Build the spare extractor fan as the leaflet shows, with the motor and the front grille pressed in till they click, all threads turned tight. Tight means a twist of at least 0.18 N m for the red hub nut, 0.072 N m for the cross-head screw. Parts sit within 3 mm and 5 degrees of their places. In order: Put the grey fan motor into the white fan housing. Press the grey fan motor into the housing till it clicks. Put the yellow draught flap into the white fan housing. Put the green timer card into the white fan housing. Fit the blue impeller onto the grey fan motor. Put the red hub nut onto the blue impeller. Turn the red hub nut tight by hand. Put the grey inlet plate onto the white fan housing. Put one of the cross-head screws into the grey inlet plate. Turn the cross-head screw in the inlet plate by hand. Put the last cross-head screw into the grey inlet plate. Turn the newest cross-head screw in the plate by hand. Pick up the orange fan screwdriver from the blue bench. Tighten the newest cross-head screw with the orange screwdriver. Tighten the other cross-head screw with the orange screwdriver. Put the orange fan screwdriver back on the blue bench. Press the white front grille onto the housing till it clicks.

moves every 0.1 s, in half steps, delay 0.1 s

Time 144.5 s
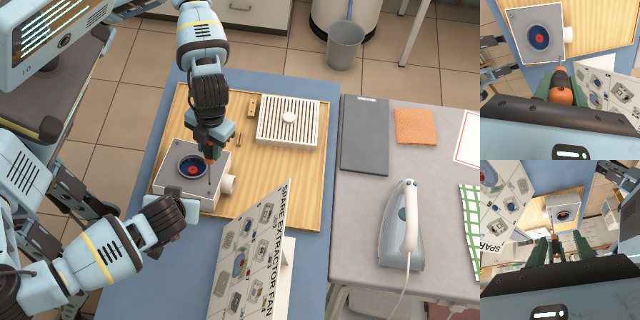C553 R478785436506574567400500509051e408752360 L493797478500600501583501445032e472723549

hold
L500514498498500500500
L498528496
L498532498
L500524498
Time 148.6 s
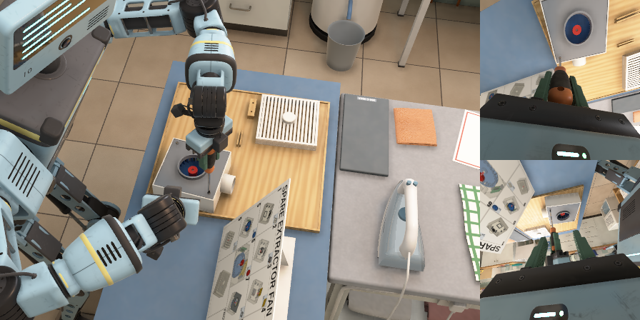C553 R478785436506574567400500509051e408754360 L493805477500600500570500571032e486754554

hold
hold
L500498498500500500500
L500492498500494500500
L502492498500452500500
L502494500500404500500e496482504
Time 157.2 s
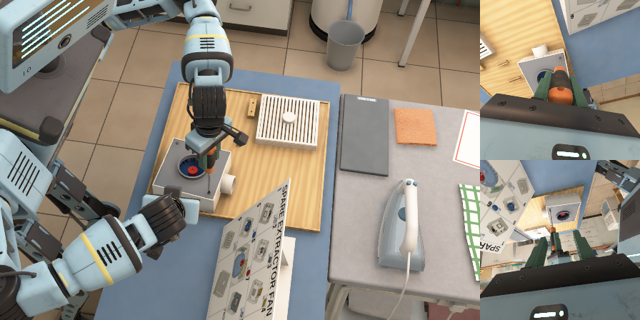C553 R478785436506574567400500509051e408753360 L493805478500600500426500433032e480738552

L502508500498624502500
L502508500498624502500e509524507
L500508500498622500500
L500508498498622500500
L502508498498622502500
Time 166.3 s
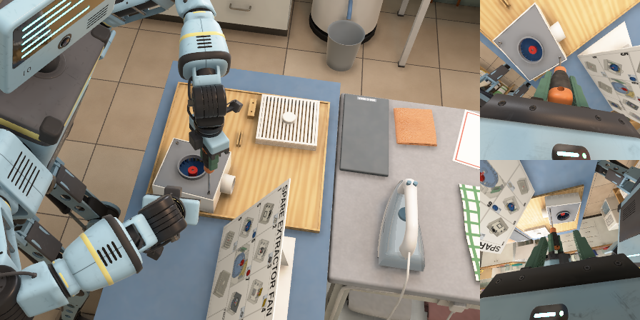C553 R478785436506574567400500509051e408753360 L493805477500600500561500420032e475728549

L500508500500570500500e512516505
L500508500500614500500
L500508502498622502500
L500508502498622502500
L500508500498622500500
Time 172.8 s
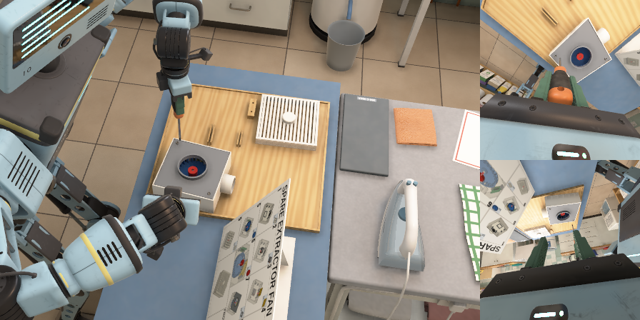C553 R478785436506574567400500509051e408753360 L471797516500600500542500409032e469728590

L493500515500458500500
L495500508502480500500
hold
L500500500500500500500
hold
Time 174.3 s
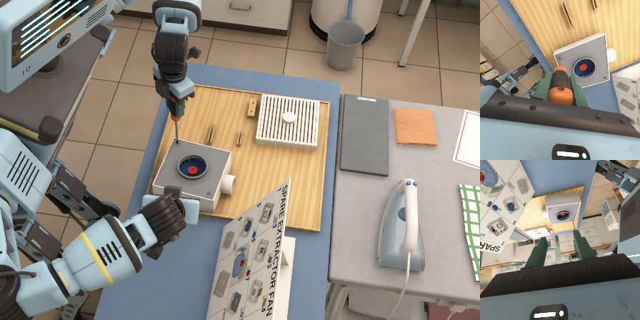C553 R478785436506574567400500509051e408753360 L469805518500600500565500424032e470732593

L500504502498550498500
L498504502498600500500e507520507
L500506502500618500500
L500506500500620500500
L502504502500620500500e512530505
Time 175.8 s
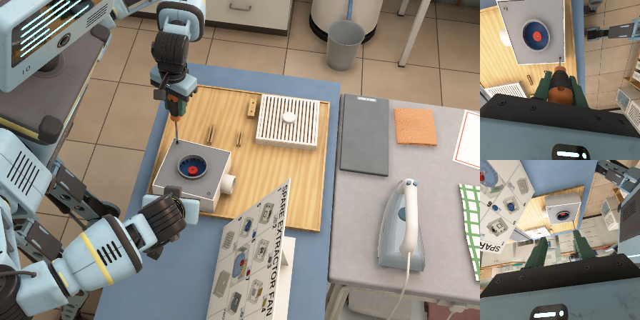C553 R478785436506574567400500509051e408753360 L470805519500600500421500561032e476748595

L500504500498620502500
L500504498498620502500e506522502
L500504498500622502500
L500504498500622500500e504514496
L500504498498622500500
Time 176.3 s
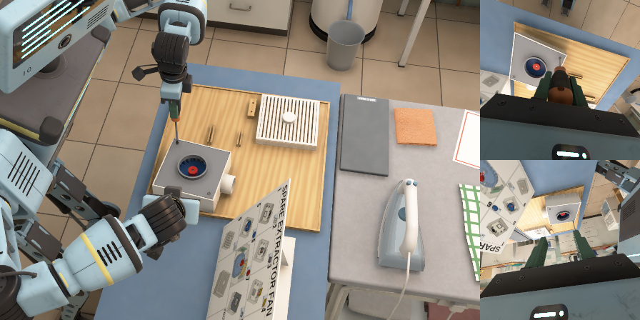C553 R478785436506574567400500509051e408753360 L470805518500600501521499598032e478753595

L500504500498620502500
L500504500498612502500e504522500
L498504500500572500500
L498504498500524500500
hold
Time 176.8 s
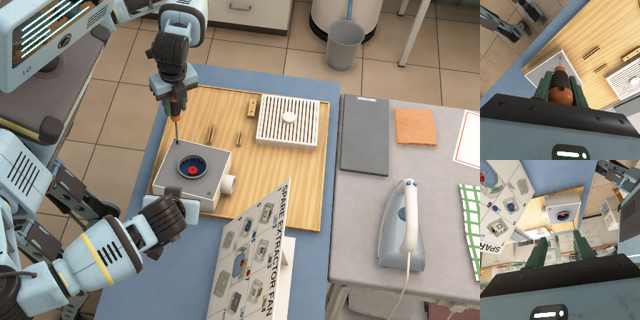C553 R478785436506574567400500509051e408753360 L469805518501600500589499547032e479757595

L500504500
hold
L500498500498500500500
L500492500498494500500
L502492500500452500500
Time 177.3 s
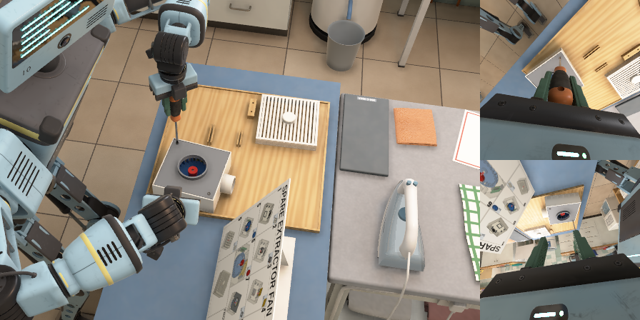C553 R478785436506574567400500509051e408753360 L469805518501600500589499546032e479757594

L502496500500406500500e494478502
L500498500500382500500
L500498502500380500500
L500500502500380500500e496482502
L502500500500380500500
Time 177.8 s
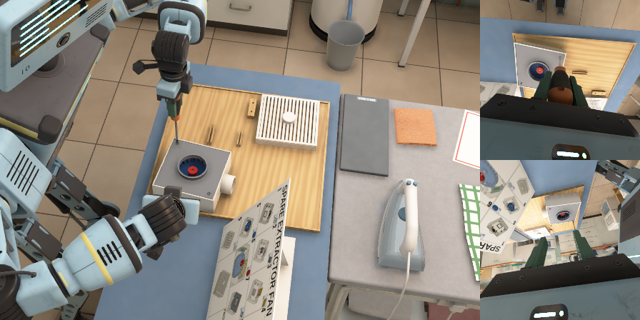C553 R478785436506574567400500509051e408752360 L470804519500600500519500598032e477753595

L500500500500378500500e492476501
L500498500500380500500
L498498502500380500500
L500500502500380500500e492480501
L500500500500382500500
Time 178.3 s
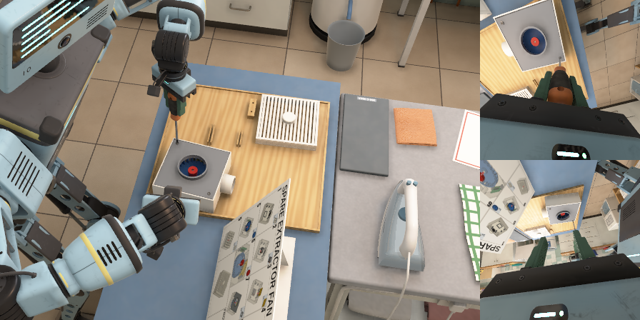C553 R478785436506574567400500509051e408753360 L470804519500600500419500559032e476748596

L498500500500382500500
L498500500502380498500e494478498
L500500500502378500500e490470497
L500498500500378500500
L500500500500380500500
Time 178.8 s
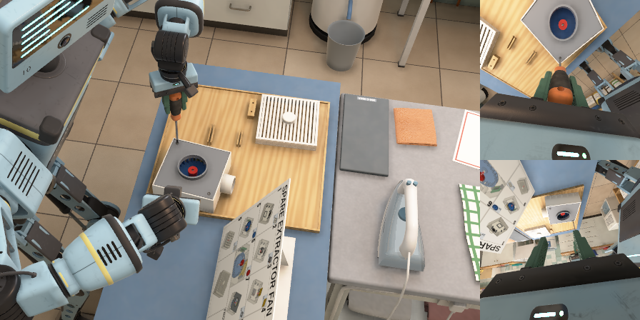C553 R478785436506574567400500509051e408753360 L470804519500600500412500453032e474741595

L500498500500380498500e490476495
L500500500502378500500
L498500500500380500500e486470495
L498500500500380500500
L500504500502380498500
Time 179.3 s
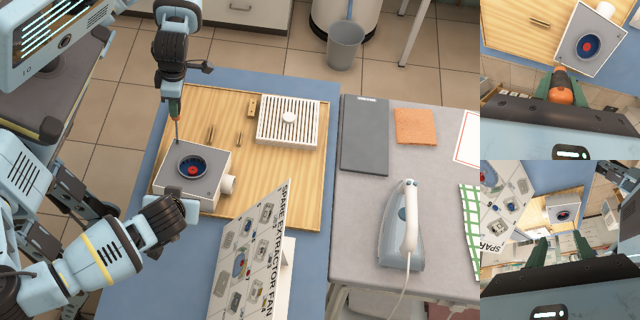C553 R478785436506574567400500509051e408753360 L469804519500600500504500400032e471735595

L500512498502396500500e493476489
L500510498500480500500
L500504500500568500500
L500506502500612500500
L502506502498622502500e511530509
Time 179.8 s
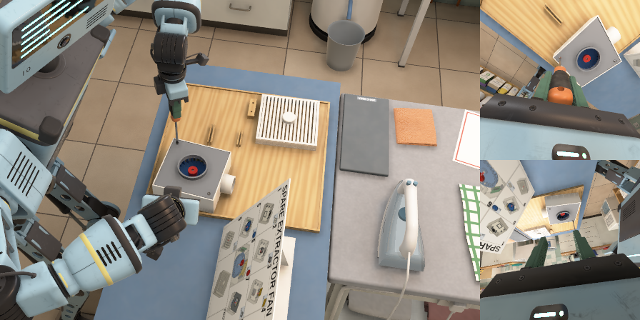C553 R478785436506574567400500509051e408753360 L469805519500600500523500403032e470732593

L502506502498622502500
L500506502500622500500
L500506500500624500500e512526503
L502506500500622500500
L502506500498622500500e508524505
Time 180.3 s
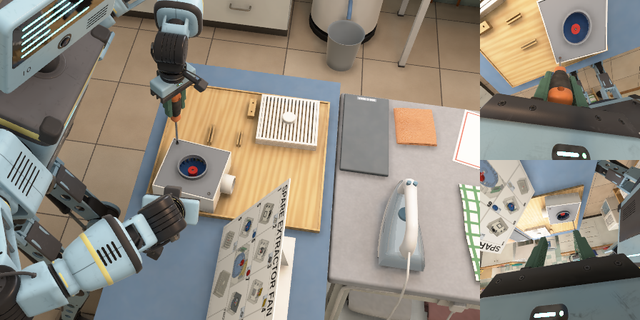C553 R478785436506574567400500509051e408753360 L469805519500600500422500437032e473739595

L502506502498622502500
L502506500498624500500
L502506500500624500500e508522501
L502506500500622500500
L502506500500622500500
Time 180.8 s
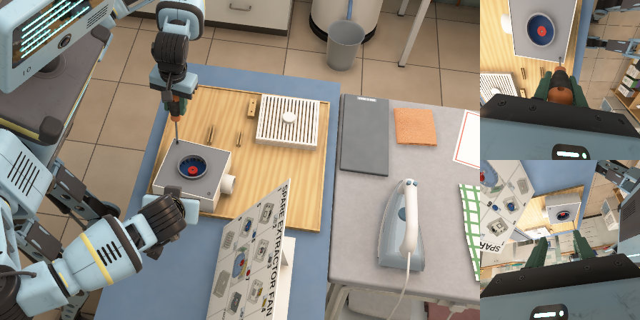C553 R478785436506574567400500509051e408753360 L469805519500600500409500542032e475745595

L502506500500622500500e508524501
L502506500500624502500
L502506498500624502500e508520501
L500506498498624500500
L500506500498622500500e504520498
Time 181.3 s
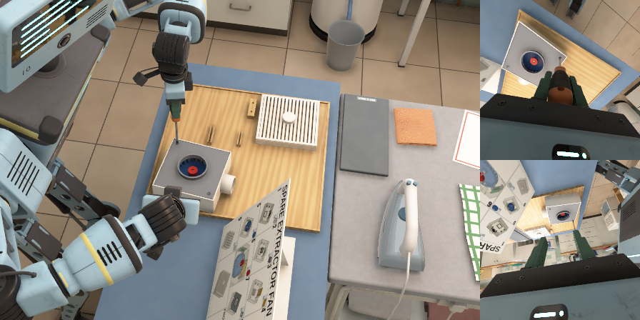C553 R478785436506574567400500509051e408753360 L470805519500600500498500600032e477751595

L500506500498624500500
L500506500500622502500e506522500
L500506500500614500500
L500506500500574500500
L500506500500530500500
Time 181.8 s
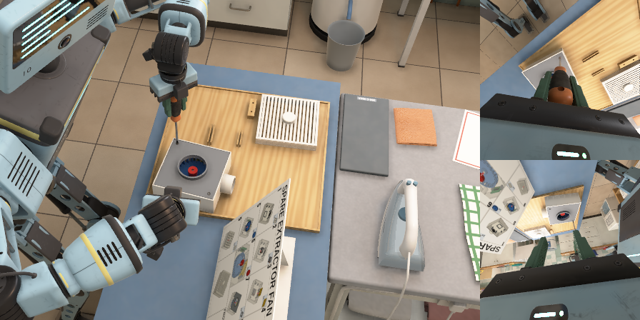C553 R478785436506574567400500509051e408753360 L469805518501600500586499551032e478755595

hold
hold
L500500500
L500494500500496500500e498490506
L502492500500454500500e496484504
L502494500500406500500e496484506
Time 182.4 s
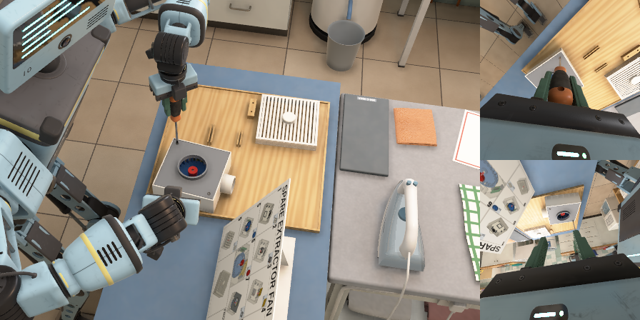C553 R478785436506574567400500509051e408753360 L469805518500600500588499547032e478755595

L500498500500384500500
L500500502500380500500e494482505
L502498502500380498500
L500500502500380500500e492478505
L500502500500380500500
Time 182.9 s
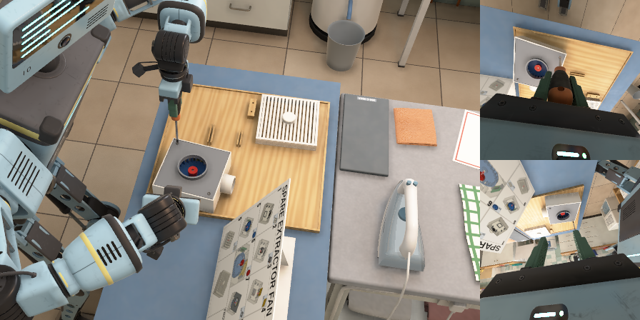C553 R478784436506574567400500509051e408753360 L470804519500600500507500600032e477751595

L500500500500380500500
L500500500500380500500e492478501
L500498500500378498500
L498498502500380498500
L498500502500380500500e490476499
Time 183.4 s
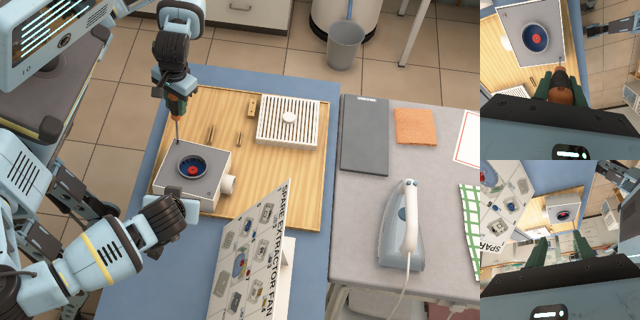C553 R478785436506574567400500509051e408753360 L470804519500600500413500550032e475745596

L500500500500380500500
L500500500500378500500
L498500500500382500500e490476497
L498500500500380500500
L500498500500378500500
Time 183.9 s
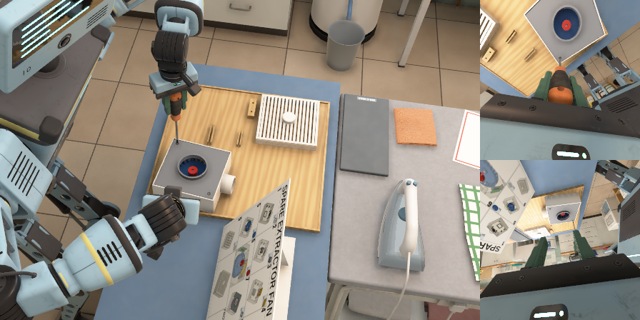C553 R478785436506574567400500509051e408753360 L469804519500600500417500444032e473739595

L500498500502378500500e489472493
L500500498502380500500
L500500498500382498500
L500506500500380498500e489472493
L500512500500396500500
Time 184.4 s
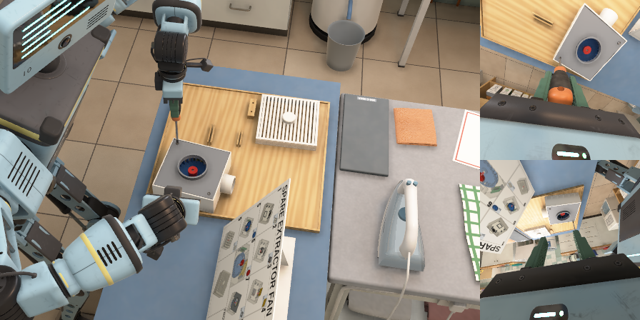C553 R478785436506574567400500509051e408753360 L469804519501600500515500401032e470733594

L500508500500478500500
L500506500500570500500e508516503
L500506502500612500500
L500506502500620500500
L502506502500624500500e513532507
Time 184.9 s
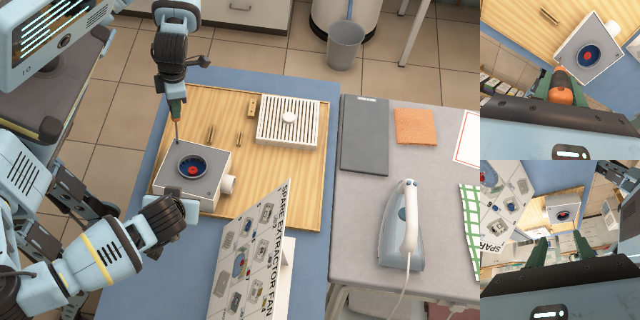C553 R478785436506574567400500509051e408753360 L469805519500600500513500401032e470732594

L502506502500622502500
L502506500500622500500e512528503
L502506500500624500500
L502506500500624500500e510524503
L502506502500624500500
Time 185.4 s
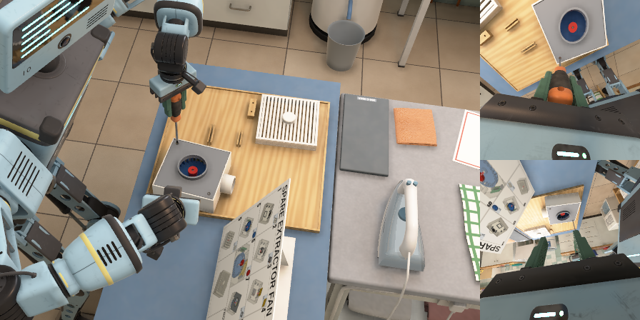C553 R478785436506574567400500509051e408753360 L469805519500600500416500445032e473740595

L502506500498624500500e508524505
L502506500500624500500
L502506500500622500500e508522505
L502506500500622502500
L502506500500622502500e508524503
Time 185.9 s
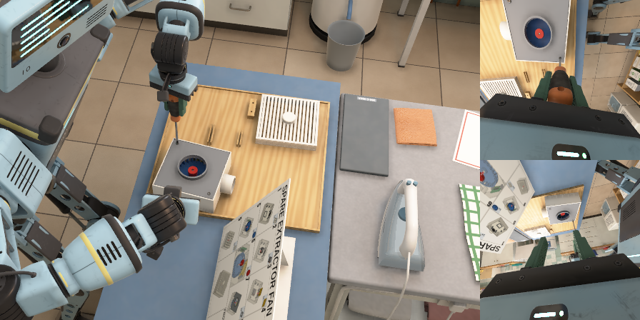C553 R478785436506574567400500509051e408753360 L469805519500600500415500552032e475745595

L500506500498622500500
L500506500498624500500e506524500
L500506500500622500500
L500506498500622500500e506520498
L500506500500624502500
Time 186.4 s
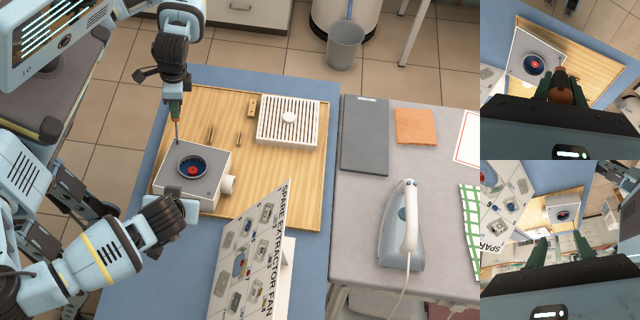C553 R478785436506574567400500509051e408753360 L470805519501600500509500600032e477751595

L500506500500624502500e506522500
L500506500500614502500
L500506500500574500500
L500506500500528500500
hold
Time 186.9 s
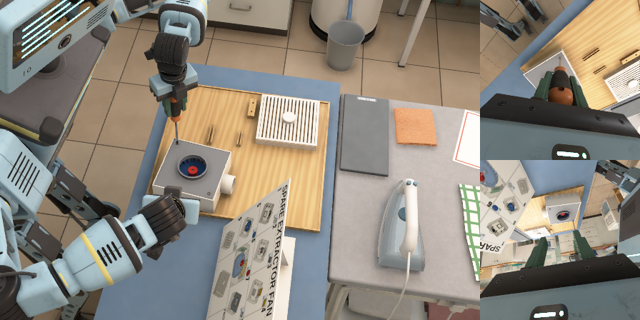C553 R478785436506574567400500509051e408753360 L469805518500600500587499549032e478755595

hold
L500500502
L500494502500496500500e498494504
L500492502500454500500e496486504
L500496500500408500500e494478502
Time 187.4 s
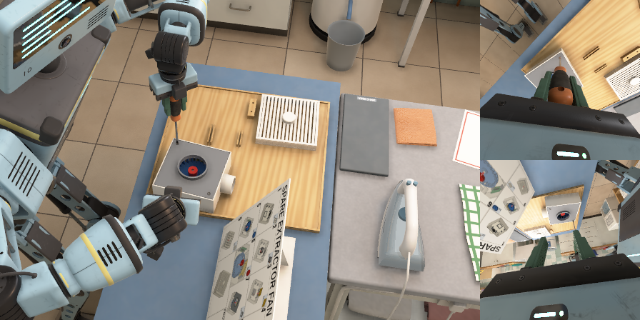C553 R478785436506574567400500509051e408753360 L469805519500600500586500551032e478755595

L500500500500384500500
L502498500500380500500
L500500500500380500500e494482502
L500498500500380500500
L500500500500380500500e492476503
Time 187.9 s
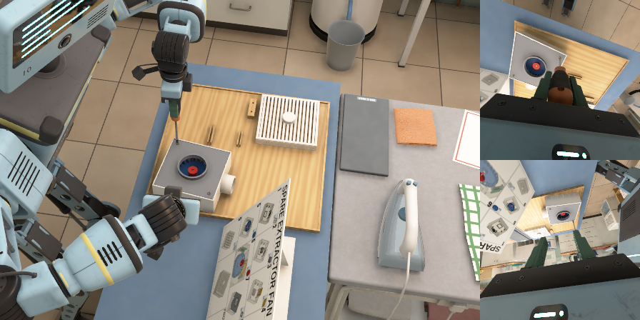C553 R478785436506574567400500509051e408753360 L470805519500600500496500600032e477750595

L500500500500378500500
L500500500500378498500
L500500500500380500500e492480497
L500498500500380500500
L500498500500380500500e490474501
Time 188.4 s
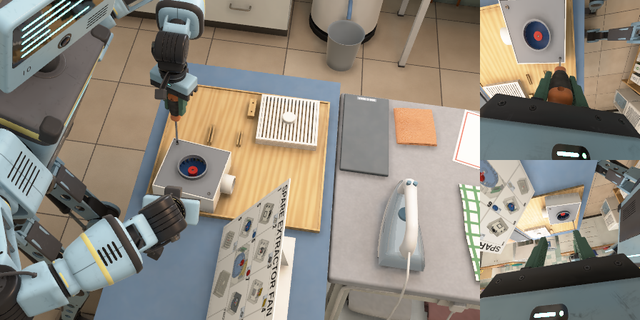C553 R478785436506574567400500509051e408753360 L470805519500600500408500540032e475744595

L500500500500380500500
L500500500502380500500
L500500502502382500500e490476495
L500498500500382498500
L498500500500380498500e488472495
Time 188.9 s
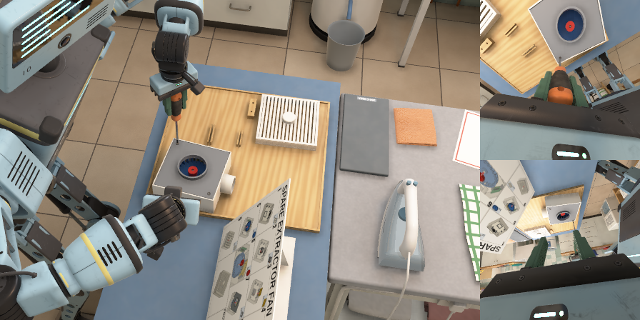C553 R478785436506574567400500509051e408753360 L470804519500600500425500434032e472738595

L498500500500380500500
L500500500500378500500e487472493
L500502500500380500500
L500506500500380500500
L500510500502396500500
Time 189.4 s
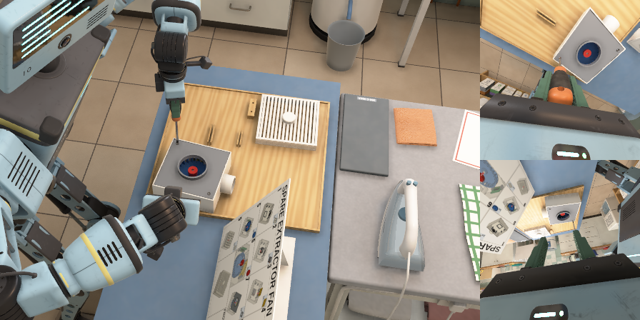C553 R478785436506574567400500509051e408753360 L469805519500600499526499404032e469731594

L500508500502480500500e510514499
L500506500500568500500
L502508502500612500500
L502508502500620500500
L502508502500624500500e511528507
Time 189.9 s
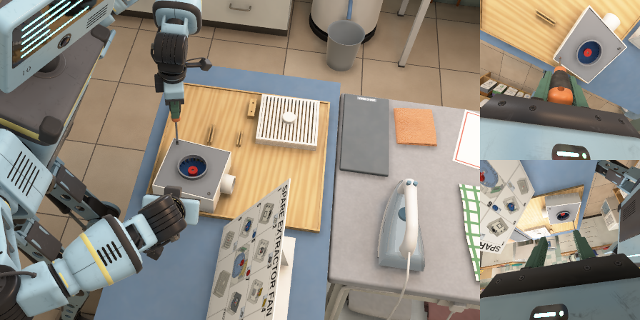C553 R478785436506574567400500509051e408753360 L469805519500600500502500400032e471734594

L502508500500624500500e510522505
L502508500500622500500e512528505
L502508500500624500500e511528507
L502508500498624502500e508524505
L502508500498624500500
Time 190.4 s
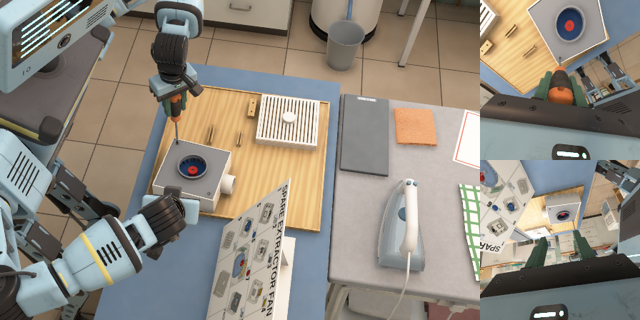C553 R478785436506574567400500509051e408753360 L469805519500600500411500455032e474741595

L502508500498622500500
L502508500498622500500e508528501
L502508500498624502500e506522502
L502508500500624502500
L500508500500622500500
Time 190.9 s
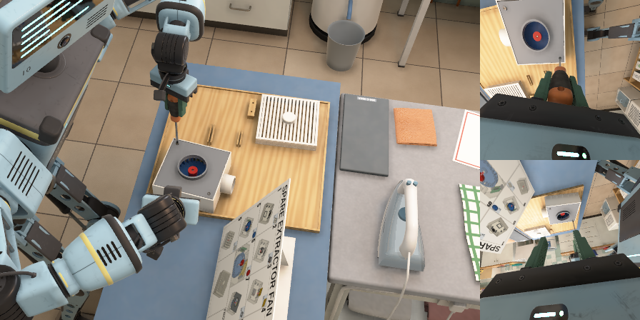C553 R478785436506574567400500509051e408753360 L470805519500600500421500561032e475746595

L500508500498622500500e506524502
L500508500498624502500e506522502
L500508500500622502500e506522500
L500508500500622502500e506522502
L500508500500622502500e506524498
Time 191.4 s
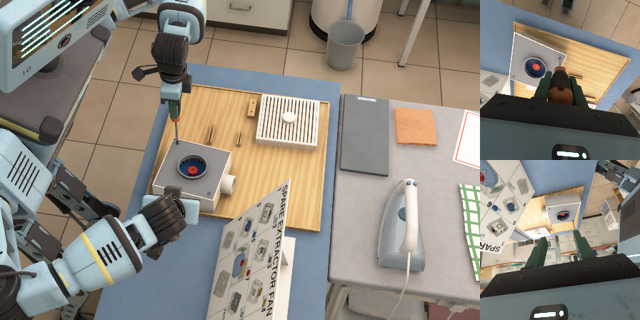C553 R478785436506574567400500509051e408753360 L470805519501600500520500598032e477751595

L500508500500624502500e506522500
L500508500500614500500
L500508500500574500500
hold
hold
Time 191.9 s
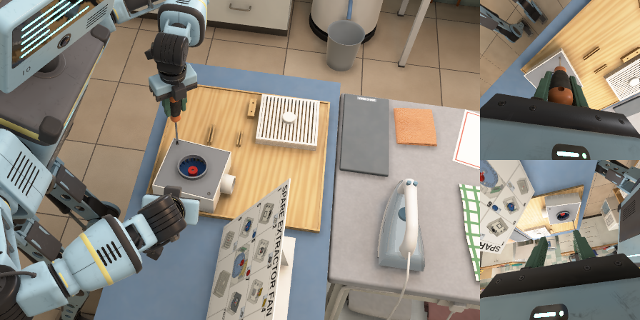C553 R478785436506574567400500509051e408753360 L469806518501600500588499547032e478755595

hold
L502500502500504500500
L502494502500496500500
L500494500500454500500
L500496500500408500500e496484502
L500498500500386500500
